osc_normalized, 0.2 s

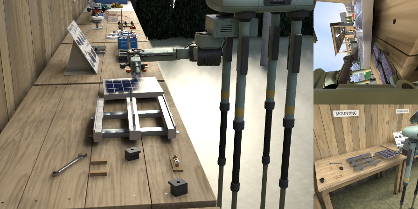R 556 -183 50, -5 97 -23, 1 -23 -97, 41. Base. Camera 646 2017 599, -8 -95 -31, -100 9 -1

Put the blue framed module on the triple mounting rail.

[-0.007, 0.103, -0.043, 0.052, 0.009, 0.000, 0.31, 0.000, 0.000, 0.000]
